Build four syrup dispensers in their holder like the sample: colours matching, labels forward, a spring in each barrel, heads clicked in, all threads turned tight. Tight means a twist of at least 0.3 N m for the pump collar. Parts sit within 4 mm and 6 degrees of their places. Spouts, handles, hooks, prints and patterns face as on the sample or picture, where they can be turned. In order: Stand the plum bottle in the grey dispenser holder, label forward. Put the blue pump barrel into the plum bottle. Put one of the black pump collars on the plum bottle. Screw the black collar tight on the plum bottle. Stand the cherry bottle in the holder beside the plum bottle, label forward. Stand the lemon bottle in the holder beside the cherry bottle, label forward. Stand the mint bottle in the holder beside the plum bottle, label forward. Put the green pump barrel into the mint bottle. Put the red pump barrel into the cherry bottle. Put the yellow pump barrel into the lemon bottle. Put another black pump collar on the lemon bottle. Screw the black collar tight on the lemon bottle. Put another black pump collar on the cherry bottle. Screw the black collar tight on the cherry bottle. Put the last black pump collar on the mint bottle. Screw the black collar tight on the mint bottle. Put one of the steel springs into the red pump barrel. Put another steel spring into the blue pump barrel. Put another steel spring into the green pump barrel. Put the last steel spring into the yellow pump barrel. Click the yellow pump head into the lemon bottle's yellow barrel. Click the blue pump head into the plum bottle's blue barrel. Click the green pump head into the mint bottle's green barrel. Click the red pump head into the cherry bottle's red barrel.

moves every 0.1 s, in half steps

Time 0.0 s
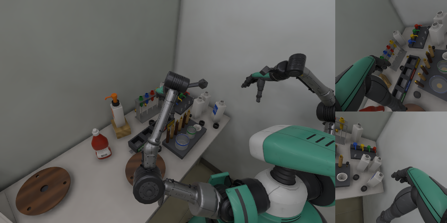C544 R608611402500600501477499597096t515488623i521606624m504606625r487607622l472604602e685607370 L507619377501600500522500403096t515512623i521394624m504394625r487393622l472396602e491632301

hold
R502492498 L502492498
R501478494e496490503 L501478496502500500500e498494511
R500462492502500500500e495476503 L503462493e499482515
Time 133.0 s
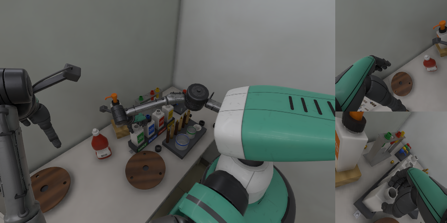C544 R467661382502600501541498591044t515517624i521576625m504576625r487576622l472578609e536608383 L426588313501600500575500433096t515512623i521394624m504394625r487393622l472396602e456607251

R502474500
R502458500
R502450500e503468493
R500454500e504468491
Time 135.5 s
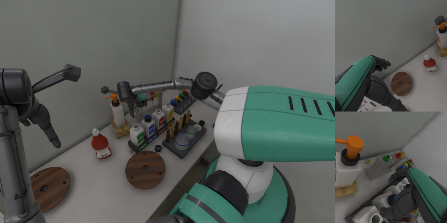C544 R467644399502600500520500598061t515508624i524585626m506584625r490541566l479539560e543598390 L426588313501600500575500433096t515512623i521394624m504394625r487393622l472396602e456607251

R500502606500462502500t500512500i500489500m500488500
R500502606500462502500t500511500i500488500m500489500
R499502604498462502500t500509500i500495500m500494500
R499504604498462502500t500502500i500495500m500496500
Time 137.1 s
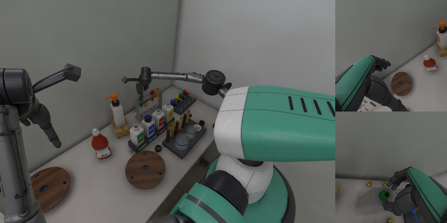C544 R467653440500600500469500595033t515523625i524571626m506571625r490541566l479539560e561605409 L426588313501600500575500433096t515512623i521394624m504394625r487393622l472396602e456607251

R502526500
R502520500
R500510500
hold
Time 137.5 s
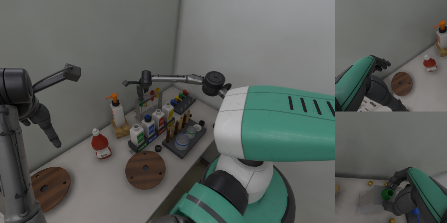C544 R467657440499600500469500595033t515523625i524571626m506571625r490541566l479539560e561607410 L426588313501600500575500433096t515512623i521394624m504394625r487393622l472396602e456607251

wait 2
Rt500506500i500494500m500495500
hold
Rt500506500i500494500m500495500
Rt500505500i500494500m500495500
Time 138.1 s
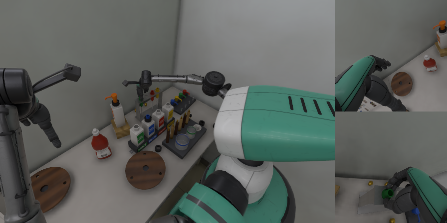C544 R467657440499600500469500595022t515528625i524565626m506566625r490541566l479539560e561607410 L426588313501600500575500433096t515512623i521394624m504394625r487393622l472396602e456607251

Rt500505500i500494500m500495500
Rt500505500i500494500m500495500
Rt500500499i500499500m500495500
Rt500500499m500494499
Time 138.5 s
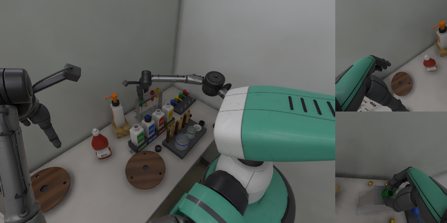C544 R467657440499600500469500595015t515531625i524561626m506561626r490541566l479539560e561607410 L426588313501600500575500433096t515512623i521394624m504394625r487393622l472396602e456607251

Rt501506499i499496499m500499499
Rt501512497i499493498m500499498r500500498l500500498
Rt501511498i499495499m500500499r500500497
Ri499495499m500497499r500500497l501500497
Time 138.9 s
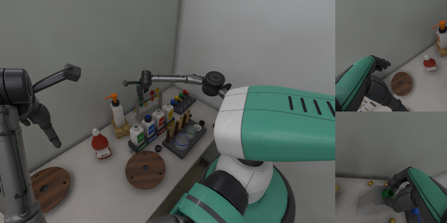C544 R467657440499600500469500595013t514532624i524560626m507561625r490540564l479539558e561607410 L426588313501600500575500433096t515512623i521394624m504394625r487393622l472396602e456607251

R500490500t501509498i499494498m499496499r500500497
R500476500r500500497l501500498e499484496
R500452498t502510497r500500497l500500498e496472493
R500426498r500500497l500500498
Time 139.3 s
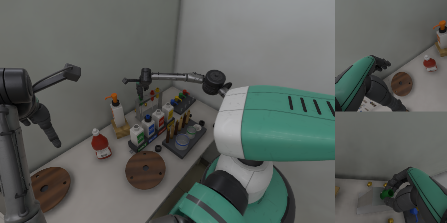C544 R467652440499600500469500595013t514532625i524560626m506560625r490540561l479539555e561604409 L426588314501600500575500433096t515512623i521394624m504394625r487393622l472396602e456607251

R502408498i498493498l500500498
R502400500m500496498r500501497l500501498
R500400500t502510497l500501498
R500400500t502511497
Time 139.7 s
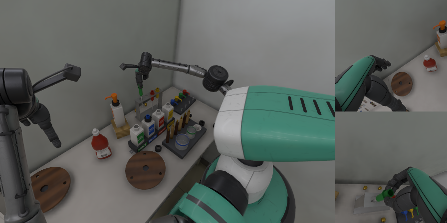C544 R467632440499600500469500595013t514532624i524560626m506560625r491541558l479540553e560597406 L426588313501600500575500433096t515512623i521394624m504394625r487393622l472396602e456607251

R501400496r499501499l500501499e483458469
R500400490500498500500l500501499e482456463
R501414465502492500500r499501499
R504444430502482500500t502512497r500501499l500501499
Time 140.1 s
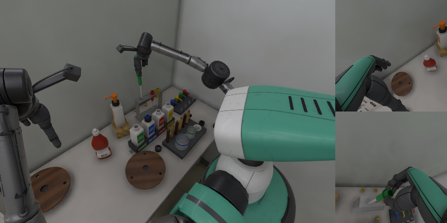C544 R467612437499600500467500594013t515532624i524560626m506560625r490542557l478541551e557589400 L426588313501600500575500433096t515512623i521394624m504394625r487393622l472396602e456607251

R503468405500476500500i499492497
R505482397498472500500m500496498
R504490393500472500500r500501500
R504490391500472500500e515484501
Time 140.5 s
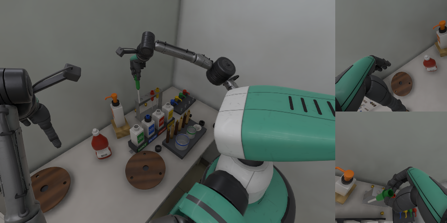C544 R468607416499600501449499586012t514532625i524560626m506560625r490543556l478542551e562585402 L426588314501600500575500433096t515512623i521394624m504394625r487393622l472396602e456607251

R502492391498472498500m500496499e507484494
R504496391498472498500e503488493
R505502395500472500500
R504512401500474500500
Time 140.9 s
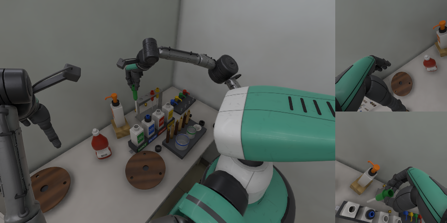C544 R468606393499600501433499574012t514532625i524560626m506560625r490543556l478542551e563583401 L426588313501600500575500433096t515512623i521394624m504394625r487393622l472396602e456607251

R501522424498480500500
R501532457498488498500
R501526484
R500514498
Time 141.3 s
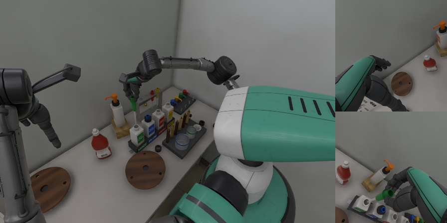C544 R468612382500600500426499567012t514532625i524560626m506560625r490543556l478542551e562584401 L426588313501600500575500433096t515512623i521394624m504394625r487393622l472396602e456607251

hold
hold
hold
R502510502
R502524502500500502500
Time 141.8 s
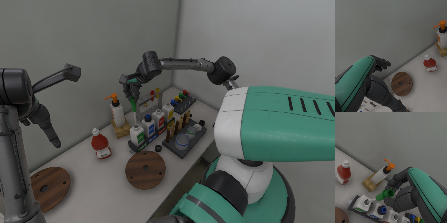C544 R468613382500600500426500567012t514532625i524560626m506560625r490543556l478542551e562585402 L426588313501600500575500433096t515512623i521394624m504394625r487393622l472396602e456607251

R502538502
R502546500e504512511
R500562500e502516512
R500574500
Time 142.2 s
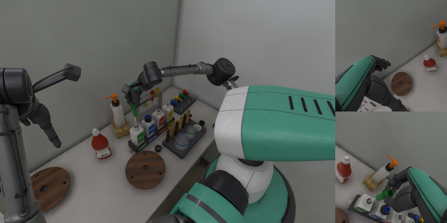C544 R468623382499600500426499567012t514532625i524560626m506560625r490543556l478542551e563588404 L426588313501600500575500433096t515512623i521394624m504394625r487393622l472396602e456607251

R500582500
R500580500
R502572500
R502560500e497520507
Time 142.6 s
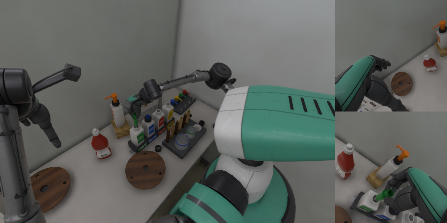C544 R468640382499600500426499567012t514532625i524560626m506560625r490543556l478542551e562595407 L426588314501600500575500433096t515512623i521394624m504394625r487393622l472396602e456607251

R502554500e499518504
R500552500e497518505
R500546500t503513496i498492497
R500536498
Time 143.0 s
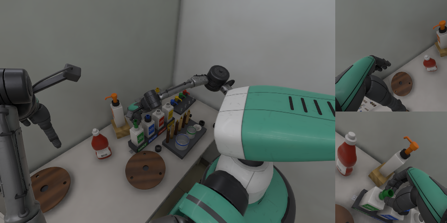C544 R468650382499600500426499567012t514532625i524560626m506560625r490543556l478542551e562599408 L426588313501600500575500433096t515512623i521394624m504394625r487393622l472396602e456607251

R500526500
R502518500
R502508500
R500502500
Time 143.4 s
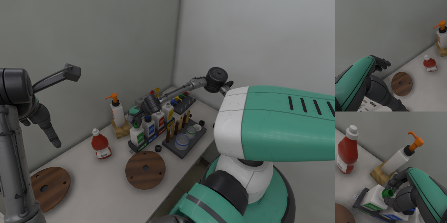C544 R468655382499600500426499567012t515533625i524560626m506560625r490543556l478542551e561601409 L426588313501600500575500433096t515512623i521394624m504394625r487393622l472396602e456607251

hold
hold
Rt502509497i499493498m500497498
Rt501503499i500498499m500499499
